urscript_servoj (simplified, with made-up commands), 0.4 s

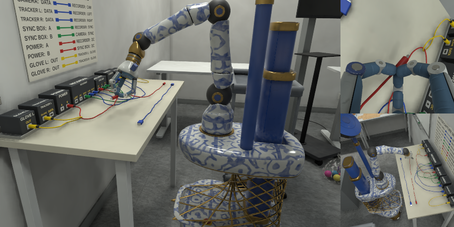R joints 7 -1 15 118 40 47 -15, 461 178 879, 28 51 -81, 96 -8 28, 2, tips 0 -10 132, 6 3 129, -7 6 133. Torso joints 301. Base. Camera 74 1070 1156, 18 -92 -35, -98 -19 1
servoj([0.1222, -0.0197, 0.2704, 2.0609, 0.6905, 0.8227, -0.2633])
rq_move(252)
set_thumb([0.000, -0.010, 0.132])
set_index([0.006, 0.003, 0.129])
set_middle([-0.007, 0.006, 0.133])
set_torso([0.301])
set_base([0.000, 0.000, 0.0000])

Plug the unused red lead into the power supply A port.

servoj([0.0665, -0.0119, 0.3450, 2.0568, 0.5290, 0.5803, 0.2090])
rq_move(255)
set_thumb([0.000, -0.005, 0.129])
set_index([0.002, 0.001, 0.126])
set_middle([0.002, -0.001, 0.125])
set_base([0.000, 0.000, -0.0001])
